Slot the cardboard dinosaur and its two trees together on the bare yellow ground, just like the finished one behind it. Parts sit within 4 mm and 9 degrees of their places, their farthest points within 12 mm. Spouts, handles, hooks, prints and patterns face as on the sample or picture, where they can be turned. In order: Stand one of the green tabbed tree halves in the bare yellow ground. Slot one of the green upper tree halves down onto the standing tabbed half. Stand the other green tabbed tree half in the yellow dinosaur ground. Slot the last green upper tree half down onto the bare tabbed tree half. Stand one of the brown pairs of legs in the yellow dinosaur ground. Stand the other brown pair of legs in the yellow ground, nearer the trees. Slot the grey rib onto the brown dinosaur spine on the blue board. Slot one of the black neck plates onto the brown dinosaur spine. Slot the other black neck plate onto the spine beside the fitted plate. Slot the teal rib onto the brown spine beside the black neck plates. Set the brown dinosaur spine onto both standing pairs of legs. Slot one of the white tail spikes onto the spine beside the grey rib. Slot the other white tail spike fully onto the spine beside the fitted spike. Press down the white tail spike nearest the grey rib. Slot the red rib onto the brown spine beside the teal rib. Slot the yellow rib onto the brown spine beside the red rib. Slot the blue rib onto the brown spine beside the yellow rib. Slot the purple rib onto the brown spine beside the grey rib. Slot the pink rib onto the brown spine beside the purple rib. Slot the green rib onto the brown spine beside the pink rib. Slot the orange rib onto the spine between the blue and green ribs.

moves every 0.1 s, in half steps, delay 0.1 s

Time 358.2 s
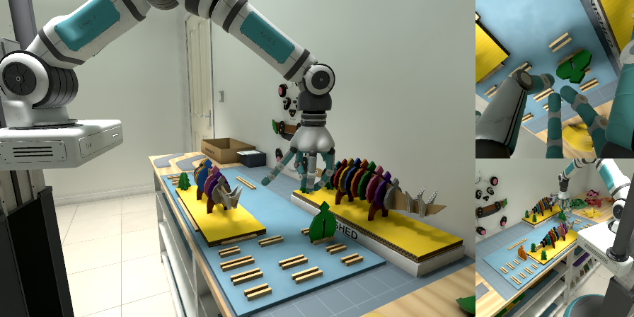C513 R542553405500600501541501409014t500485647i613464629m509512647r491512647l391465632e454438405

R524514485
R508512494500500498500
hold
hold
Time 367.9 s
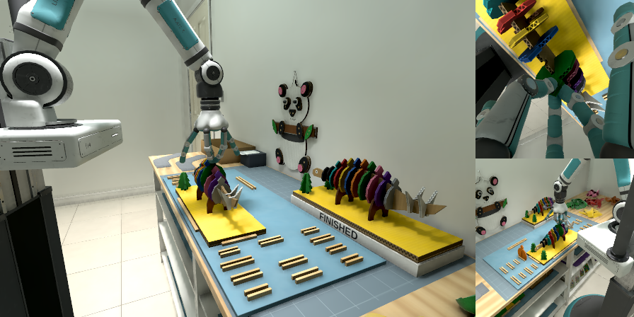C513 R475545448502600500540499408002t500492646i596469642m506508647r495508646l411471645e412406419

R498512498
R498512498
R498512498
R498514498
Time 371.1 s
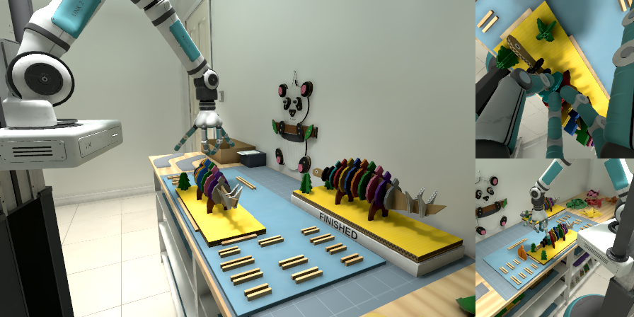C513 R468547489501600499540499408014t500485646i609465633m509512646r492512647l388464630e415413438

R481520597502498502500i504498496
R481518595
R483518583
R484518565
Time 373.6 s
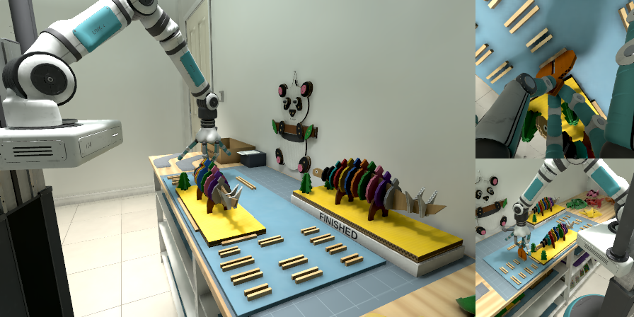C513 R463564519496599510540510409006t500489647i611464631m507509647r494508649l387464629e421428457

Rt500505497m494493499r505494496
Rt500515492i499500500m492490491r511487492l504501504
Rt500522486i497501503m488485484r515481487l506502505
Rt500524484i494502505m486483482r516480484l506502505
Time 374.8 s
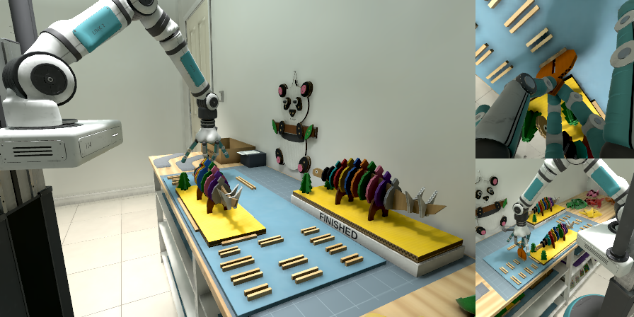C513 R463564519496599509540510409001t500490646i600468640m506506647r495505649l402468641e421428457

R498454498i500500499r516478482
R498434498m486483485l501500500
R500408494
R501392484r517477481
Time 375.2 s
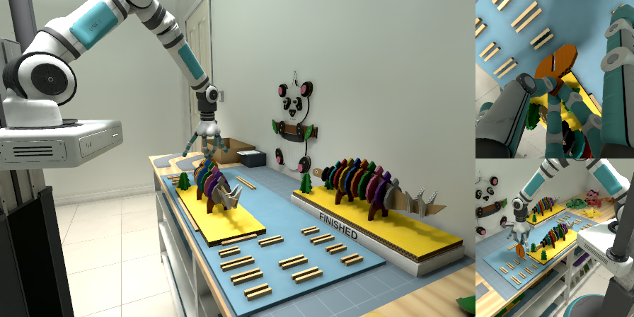C513 R463555519496599510540510409001t500490646i595469643m506506647r495505649l407470644e419424453

R503386464498500500500l502501501
R506390444
R511402422496500498500
R513418404494500498500l502501501
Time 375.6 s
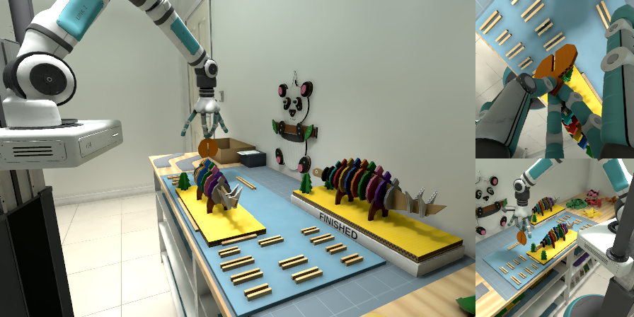C513 R464531512497600509540510409001t500490646i595469643m506506647r495505649l408470644e411413440

R515436391494500498500
R516450383494500498500
R516460377492500498500
R516470375492500498500t501522485r516476480l502500500
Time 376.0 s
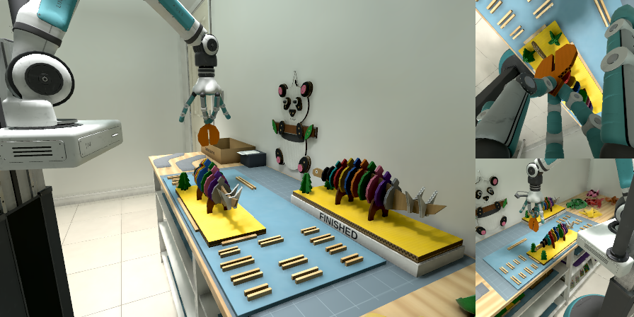C513 R467516489498600506540506409001t500490646i595469643m506506647r495505649l410471645e403405425

R516484377494500498500
R516500383494500498500
R513524406
R510544430496500500500
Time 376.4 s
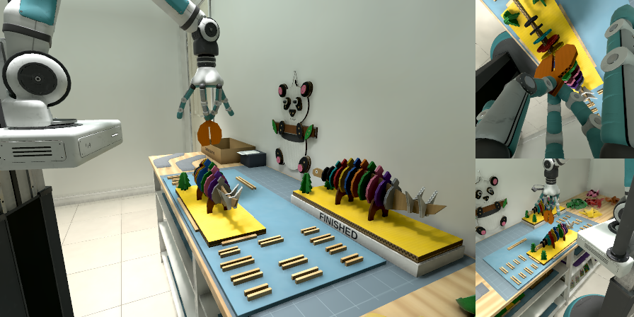C513 R471513463500600502540502408001t500490646i595469643m506506647r495505649l412471645e395401414

R505558458
R501562482
R500548494
R500528496
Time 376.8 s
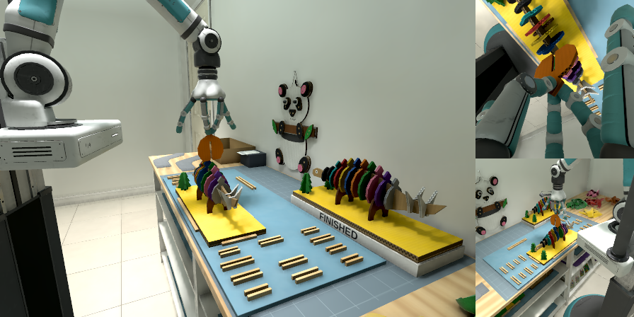C513 R472524453499600500540501408001t500490646i595469643m506506647r495505649l412471645e400402415

R498512496t501522486r517475479
hold
hold
R498498498
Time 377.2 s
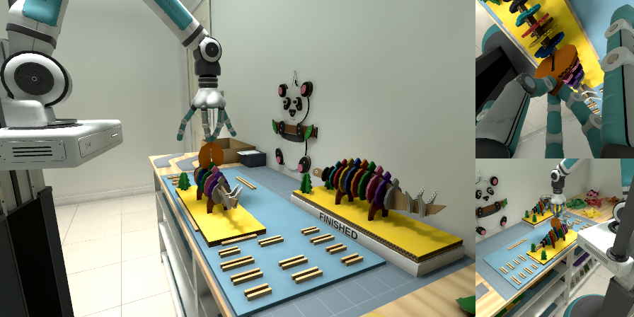C513 R473528453500600500540500408001t500490647i595469643m506506647r495505649l412471645e402403416

R498498498498500500500
R498500496488498500500
R498500496480498503500
R498500498484498503500
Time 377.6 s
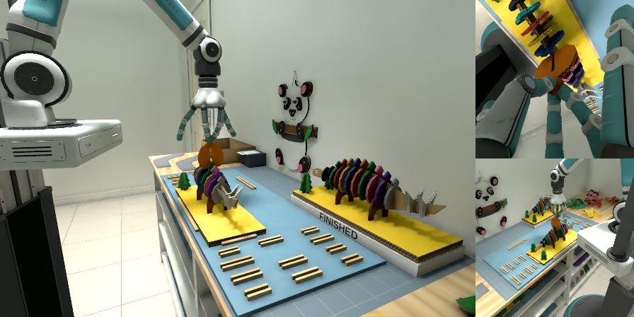C513 R473528453499600496541497409001t500490647i595469643m506506647r495505649l412471645e402403417

R498500498t501522485r516474478
R498500496
R498500496
R498504498
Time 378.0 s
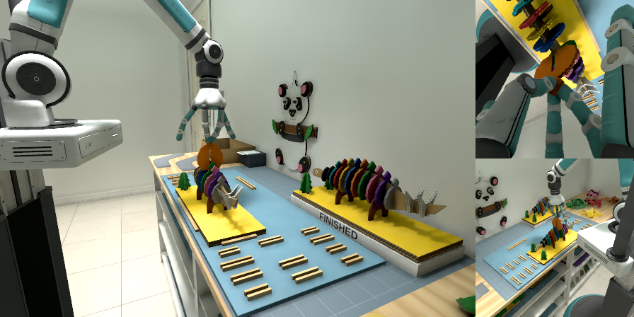C513 R472529453498599489541491409001t500489647i595469643m506506647r495505649l412471645e404404419

R498508498
R498510498t501521485m487484485
R498510498
R498510498t501521486
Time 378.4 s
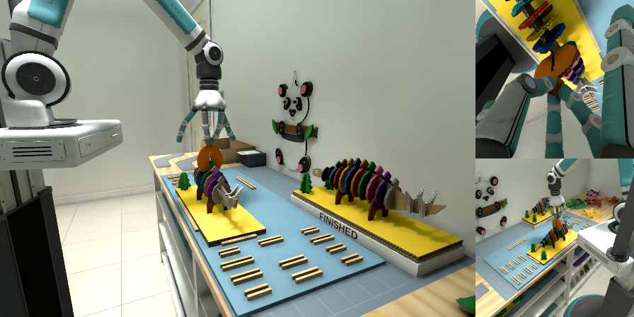C513 R472530453498599489541491409001t500490647i595469643m506506647r495505649l412471645e405404419

R498510498
R500512498
R500512498
R498512498
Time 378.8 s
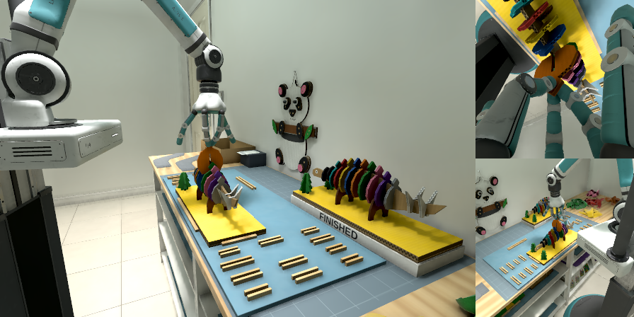C513 R472533453498599489541491409001t500489647i595469643m506505647r495505649l412471645e406405420

R498512498t501521486m487484486r516474477
R498512498
R500512498
R500512498
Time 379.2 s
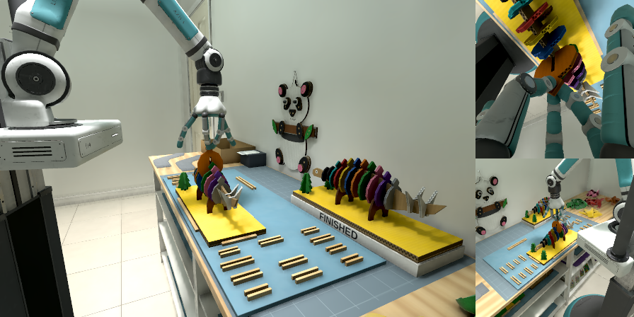C513 R472535453498599489541491409001t500489647i595469643m506505647r495504649l412471645e408405421

R500512498
R498512498t501521486r516473477
R498512498t501521486m488485486
R500512498500500502500t501521486
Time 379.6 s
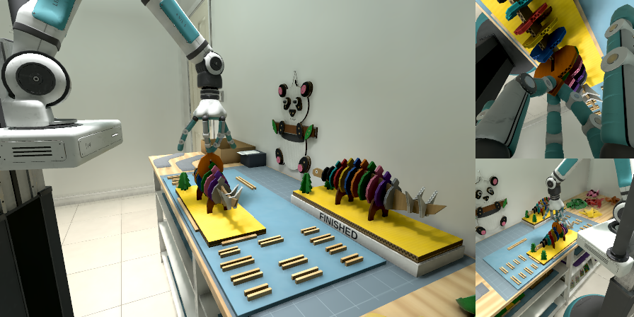C513 R473537453498599489541491409001t500489647i595469643m506505647r495504649l412471645e409406422

R500510498t501521487
Rt501521487m488485487
R498502498t501521487
Rt501521486
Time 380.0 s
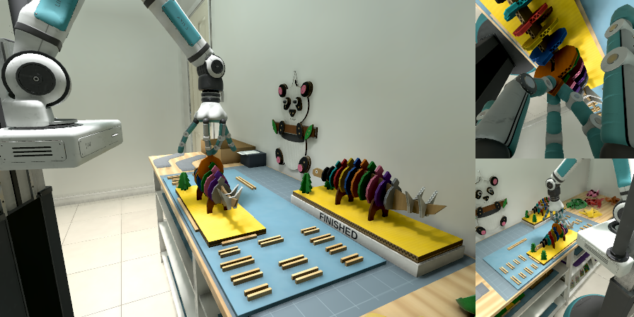C513 R473539453497599489541491409001t500489647i595469643m506505646r495504649l412471645e411407422

Rt501521486
R498502498t501521486
R500504498500498500500t501521486
R500508498502496502500t501521486r517473476
R500510498t501521486
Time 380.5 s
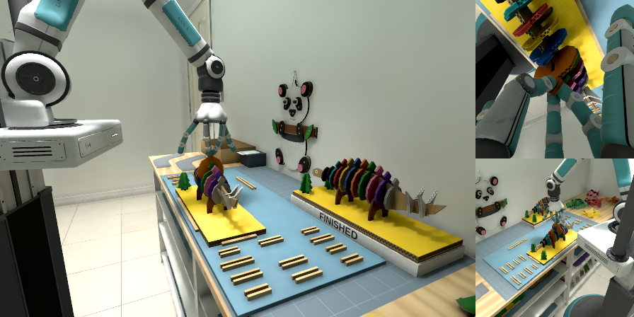C513 R473540453497599489542491410001t500489647i595469643m506505647r495504649l412471645e411407423

R498512498t501521486
R498512498t501521486r516472476
R498512498t501521486m489485488
R498510498t502521486
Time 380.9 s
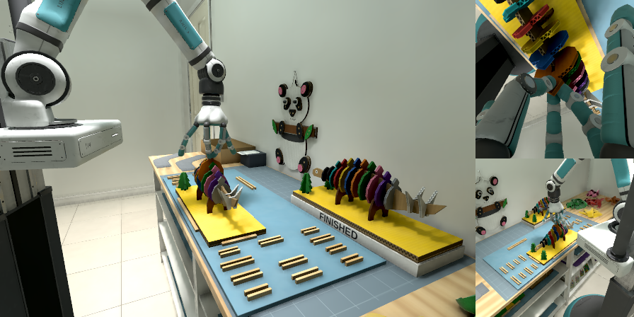C513 R473542453497599490543492410001t500489647i595469643m506505646r495504649l412471645e413407423

R498510498t502521486r517472476
Rt502521486
R498504496t502521487
Rt502521486
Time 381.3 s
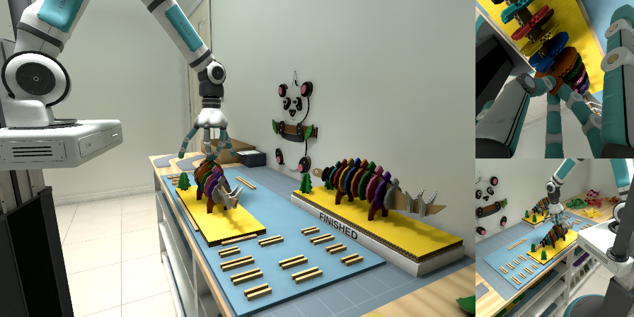C513 R473544453497599490543492410001t500489647i595469643m506505647r495504649l412471645e414408424

Rt502521486r517472475
Rt501516490i504499497m492489491r513478483
R498504498t500506497i501500499m497496497r505492495
R498506498t500499500i501500500m500501500r500500499
Rr499501499
Rm500501500r499501499
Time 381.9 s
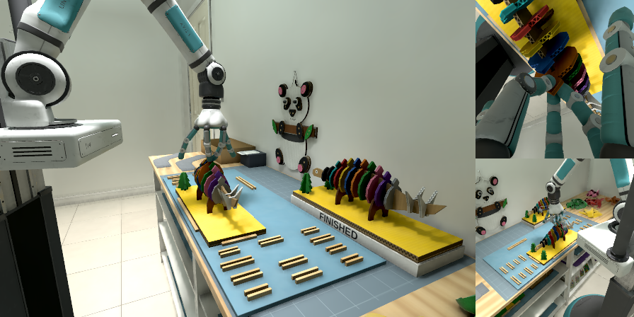C513 R473544453497599490543492410003t500488647i593470645m507506647r494505649l412471645e414408424

R498490496t500500499m500500499r500501498
R498478496t500498499i504499498m502503499r498503498l496499498
R498472498t500496499i508497495m502504500r496507500l490497495
R500472498t500496499i511496491r498505499l484495491
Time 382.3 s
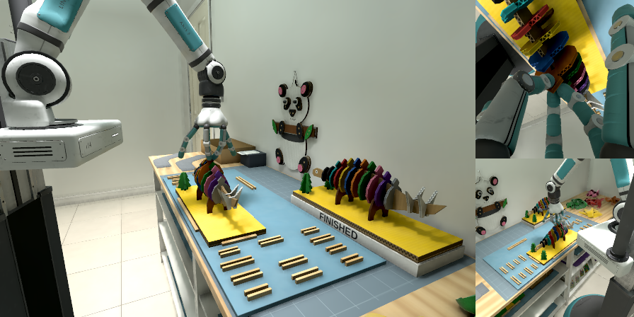C513 R473543453497599490543492410007t500486647i596469643m508507646r493507647l411471645e413408423

R504480492t500498500i508497494m501503501l487496492
R506490486t500501500i508497493m500502500l486496490
R505496484t500503500i508497493r500501500l491497493
R504500486i504498496l493498494
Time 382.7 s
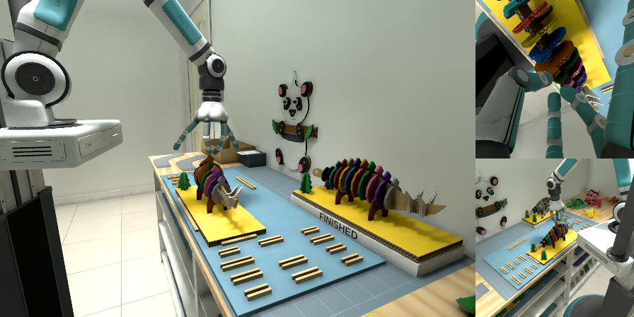C513 R474539452497599490543492410015t500483647i607465634m509511647r491511646l395466635e411406422

R500508492i504499497l496499497
R498516496i504499496l498499498
R498518498
R498518498t500498502
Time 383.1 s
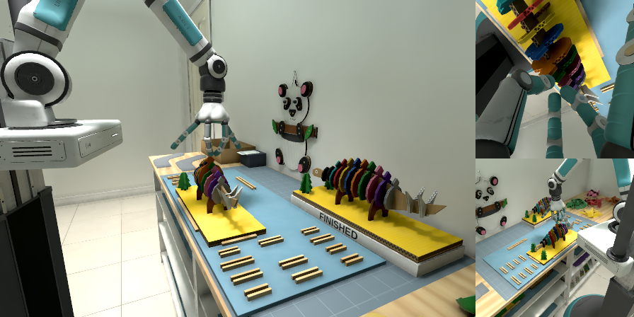C513 R474540450497599490543492410012t500487645i610464632m509512647r491512647l387464629e412407422

R498516498t500497502
R498516498t500496502
hold
Rt500496502
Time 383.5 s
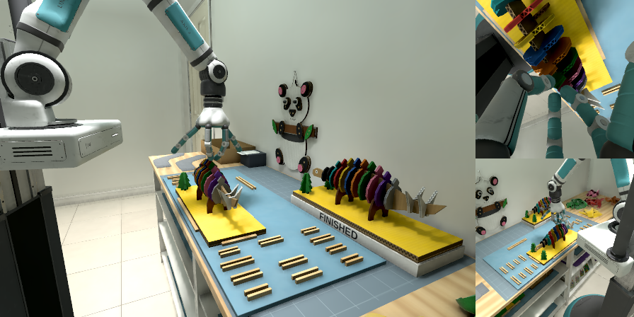C513 R475544450497599490543492410012t500487646i612463629m509512647r491512647l388464629e414408423

Rt500495502
Rt500495503
R498502496t500493503m501502500r499501500
R496494496t500488503m503504500r497504500
R496482498500498500500t500483502m505507500r495507500
R494460500500496500500t500481500m506509500r494509500
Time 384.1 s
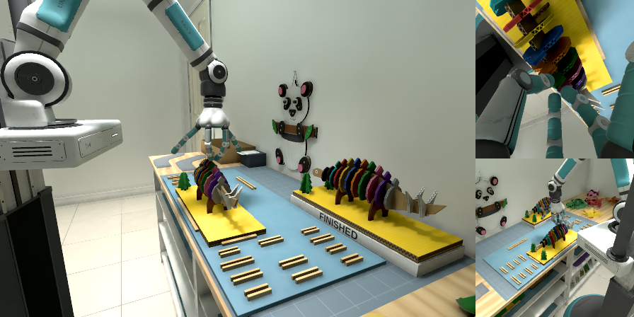C513 R475543450497599490543492410017t500483647i612463629m510513647r490513646l388464629e414408423

R488442500500492500500t500492499m505508500r494508500
R470444505502472500500t500500499
R456452511504448500500t500504499
R450464514506434500500m501501500
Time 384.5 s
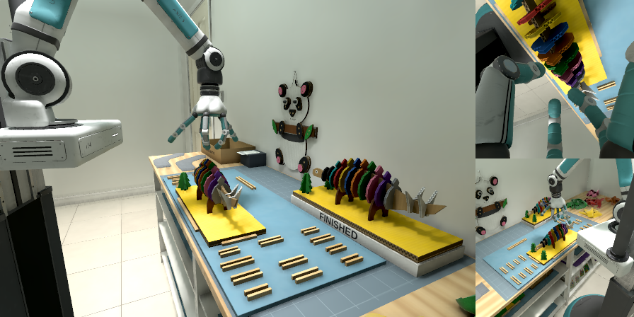C513 R471533451498599490553493415041t500468647i612463629m516522646r484522646l388464629e406404419

R448474514506428500500t500502500
R450482512504426502500
R450486512504426502500
R450488514506426504500
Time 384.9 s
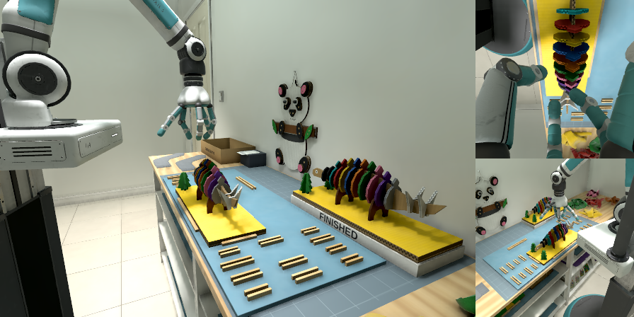C513 R461527454502600494589495454041t500471647i612463629m517523646r483523646l388464629e393401413

R450490514504426504500
R448490514504428504500
R448490514504434504500
R452492512502446504500
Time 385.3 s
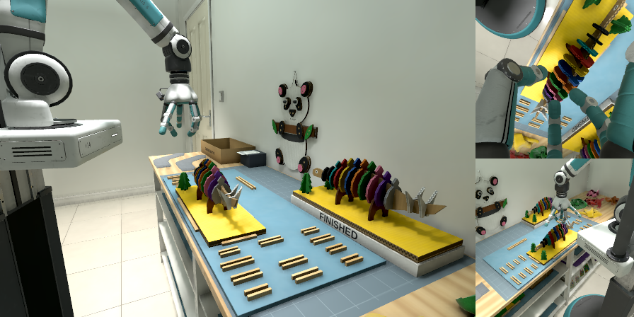C513 R450525458502600498600498508041t500472647i612463629m517523646r483523646l388464629e385400409

R460496509500460504500
R474504507500476504500
R486510502502490502500
R494508500
